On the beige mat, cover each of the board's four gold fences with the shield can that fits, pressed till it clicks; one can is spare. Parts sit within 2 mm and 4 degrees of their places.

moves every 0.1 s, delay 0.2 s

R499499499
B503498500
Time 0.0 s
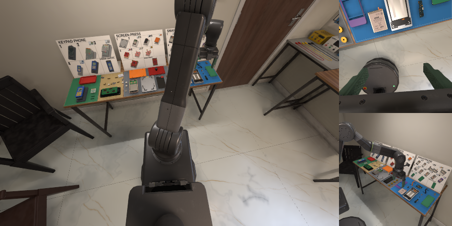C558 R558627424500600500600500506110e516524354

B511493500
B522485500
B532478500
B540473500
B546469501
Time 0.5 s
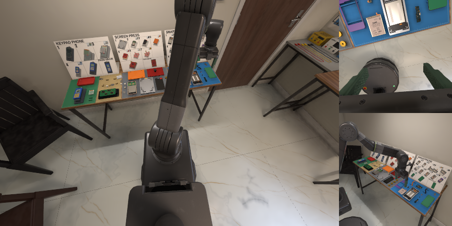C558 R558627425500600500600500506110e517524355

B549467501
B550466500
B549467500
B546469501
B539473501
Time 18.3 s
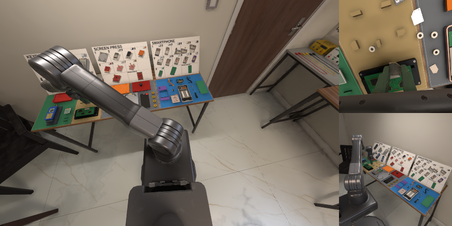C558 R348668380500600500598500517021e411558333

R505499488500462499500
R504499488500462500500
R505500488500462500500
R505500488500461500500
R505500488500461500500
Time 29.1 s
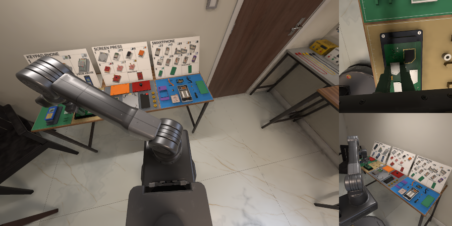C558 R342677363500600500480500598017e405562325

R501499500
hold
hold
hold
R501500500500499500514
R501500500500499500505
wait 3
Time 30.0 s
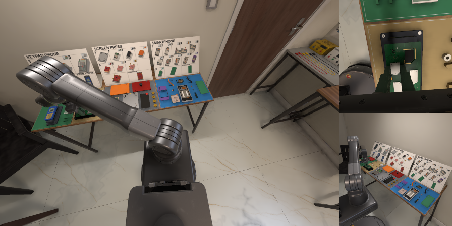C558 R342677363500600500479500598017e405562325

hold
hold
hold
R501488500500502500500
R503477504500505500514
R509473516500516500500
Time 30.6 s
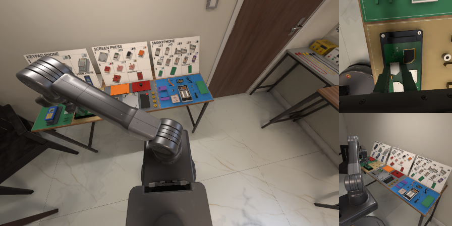C558 R342677363500600500479500598022e406561325

R515476529500527500500
R517483536500534500500
R518490537500536500500
R519496538500537500500
R519498538500537500500
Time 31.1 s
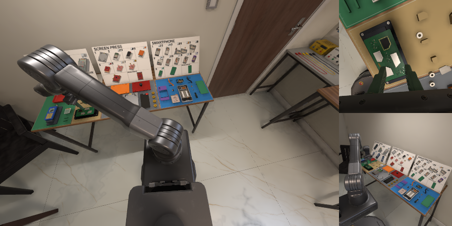C558 R348665376500600500524500597037e412555332

R519501538500537500500
R519505537501536500500
R518512535501535500500
R516517532500532500500
R511521521500521500500
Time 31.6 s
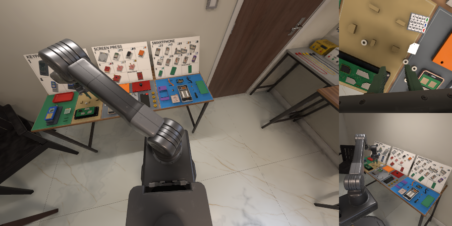C558 R358667397500600500581500558037e416559344

R505519509500509500500
R502511502500503500500
R502503500
hold
hold
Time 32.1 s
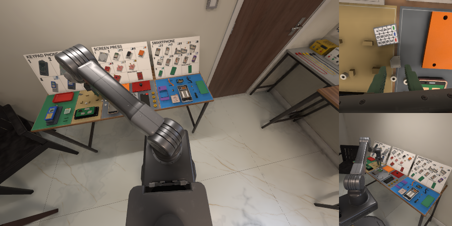C558 R362676405500600499594500534037e416566349

hold
hold
R500499499
R500499498
hold
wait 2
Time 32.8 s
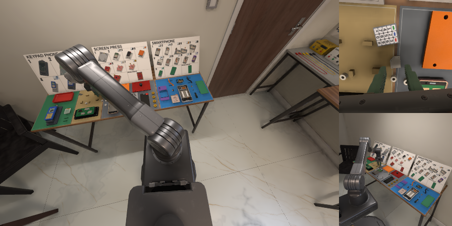C558 R362676405500600500594500534037e415566349

R501506500
R500512500501499500500
R500514500
R501512500
R501509500
R501504499
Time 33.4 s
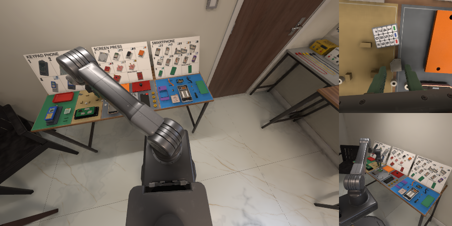C558 R362681405500600500594499535037e414569350

hold
R501499499
hold
hold
R501499499500500500481
hold
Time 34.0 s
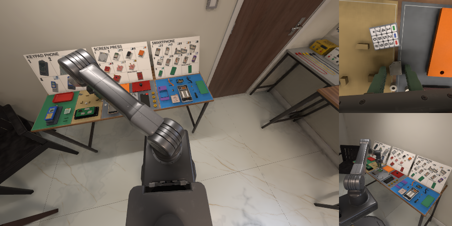C558 R362683405500600500594500535037e414570350

hold
hold
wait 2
R501493500500500500491
R501483500
R497471496500505501500
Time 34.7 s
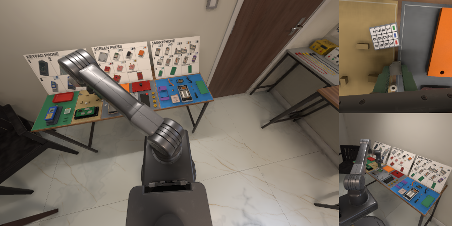C558 R362683405501600500594499535023e414570350

R492462488500514501500
R487464480500524500500
R482476474500533499500
R479487471500537500500
R478493470500538500500
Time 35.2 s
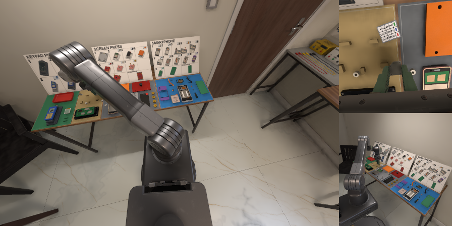C558 R357667399500600500600500508023e414560343

R478496470500539501500
R478498470500539501500
R479499470499539501500
R479501470499538500500
R479504471500537500500
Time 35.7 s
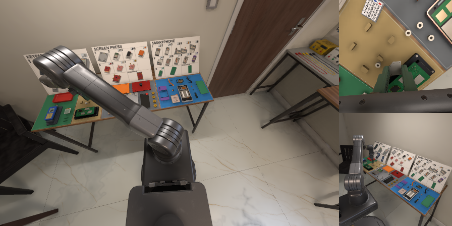C558 R345665383500600500579500438023e409561334

R480507472500536500500
R484510477500530501500
R490513485500520501500
R495512492500510500500
R499506497
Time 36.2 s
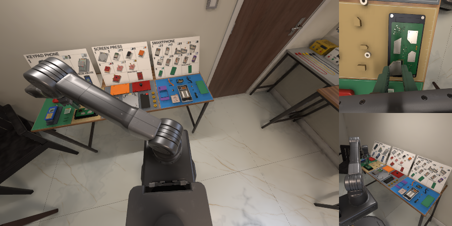C558 R334669369500600500526500404023e404566327

hold
hold
hold
R501504500
R501508500
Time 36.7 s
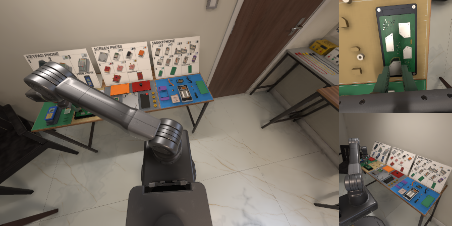C558 R333672368500600500521500402023e403568327

R501510500
R501508500
R501506500
R501504500
R501503499
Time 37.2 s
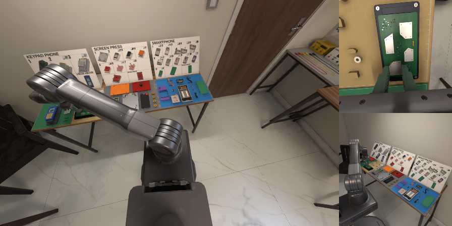C558 R333676368500600500521500402023e402570327

R501502499
R501502499
hold
R501500499
R501499499
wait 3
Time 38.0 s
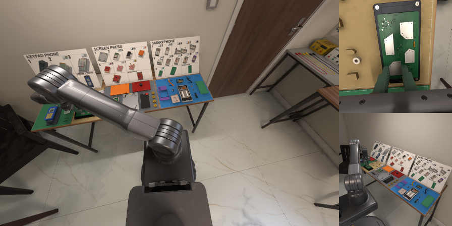C558 R333677368500600500521500402023e402571327

R501499499500501500515
R501499499500501500505
hold
hold
hold
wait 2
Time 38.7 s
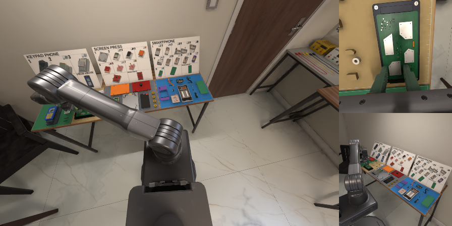C558 R333677368500600500520500402028e402571327

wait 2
R501490500
R501479500500500500517
R501468500
R501461499
R501458499
R501460499
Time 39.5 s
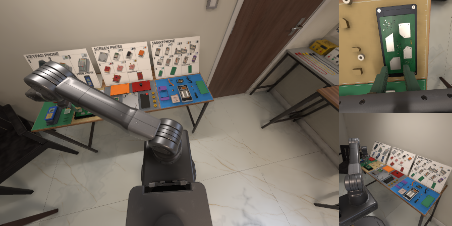C558 R333667368500600500520500402045e405564326

R501468500
R501478500
R501489499
hold
hold
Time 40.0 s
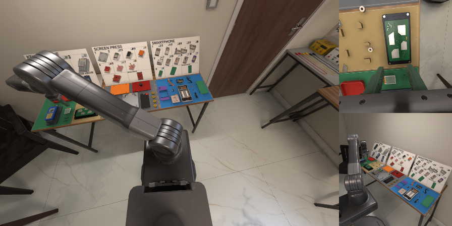C558 R333650368500600500520500402045e408557325

R501499500
hold
hold
R501499500
hold
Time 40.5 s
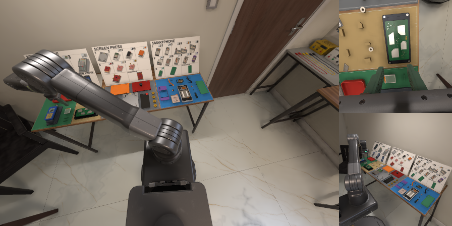C558 R333650368500600500520500402045e408557325

hold
hold
hold
hold
hold
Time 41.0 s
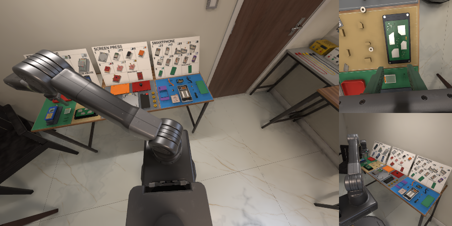C558 R333650368500600500520500402045e408557325

done
